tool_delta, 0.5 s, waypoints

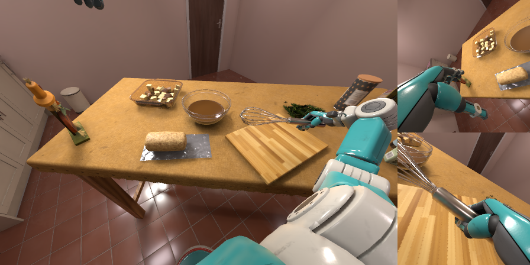R 346 311 330, -47 88 5, 8 -1 100, 0, tips 11 30 80, 14 33 82, 4 28 80, -7 30 78, -17 34 71. L -120 0 218, 0 100 0, 52 0 -86, 63, tips 10 8 81, 14 -69 82, 3 -70 83, -8 -70 80, -19 -69 68. Camera 405, 0 71 70, 100 0 0

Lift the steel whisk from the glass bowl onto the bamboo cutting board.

R461490547500500500500t500519490i498481488m499497498r500500500l499500500 L500500500500500500500
